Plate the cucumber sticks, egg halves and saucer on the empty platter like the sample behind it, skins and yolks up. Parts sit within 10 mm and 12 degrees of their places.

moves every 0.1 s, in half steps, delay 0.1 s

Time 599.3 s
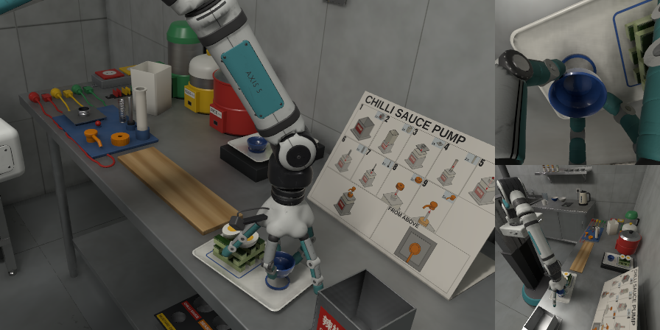C529 R526653433500600500547500588050t500467646i600468640m520527646r481527646l410471645e463509423

R496524499500500500500
R498510499
hold
R498498499
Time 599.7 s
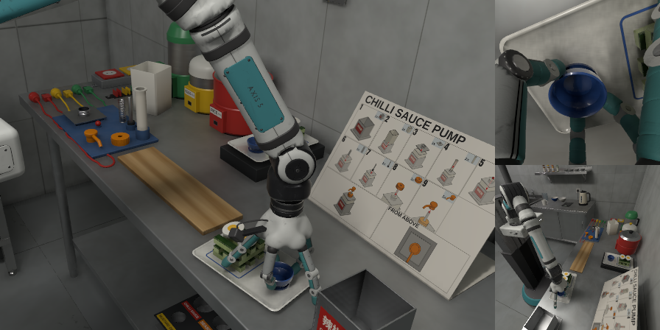C529 R526658433500600500546500589050t500467646i600468640m520527646r481527646l410471645e465514424

hold
Rt500505498m497496499r502496499
Rt500502500m499499500r501499500
Rt500499500m501500500r500501500
hold
Rt500499500m500501500r499501500
Rt500499500m500501500
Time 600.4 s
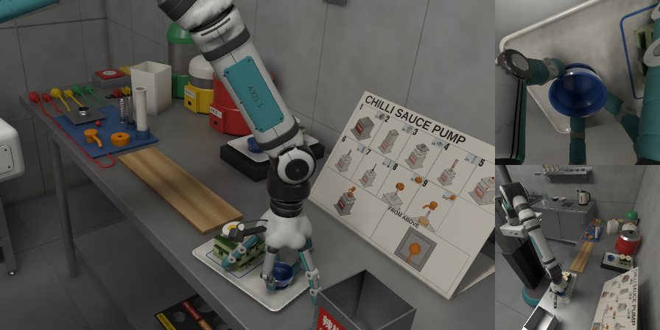C529 R526658433500600500546500589053t500466647i600468640m521528647r480528647l410471645e465514424

Rt500497500m502503500r498502500
Rt500493500i504499497m504505500r496505500l492497496
R498496499i506498495l487496492
R498484499i506498495l484495489
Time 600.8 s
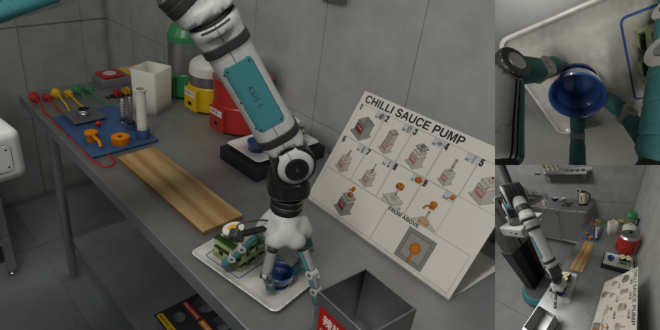C529 R526658433500600500546500589060t500462647i601467639m522531647r478530647l409470644e465514424

R498468499i508497494l487496491
R498452499i507497494l491497493
R497442501i505498495l494498495
R499428504l496499496
